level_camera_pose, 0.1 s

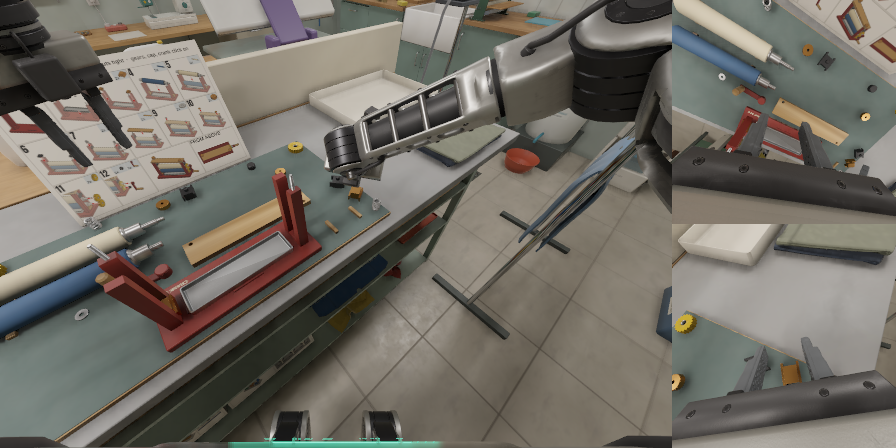R 56 359 466, 19 70 68, 96 0 -27, 47. L -330 192 302, 0 100 0, 57 0 82, 43. Base. Head 0 50. Camera 1311, 0 77 64, 100 0 0
R514590367519570568596500473047 L418548325500600500557500582043 B500500500 E500500

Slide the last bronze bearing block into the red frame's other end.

R513592363520570568596500472047
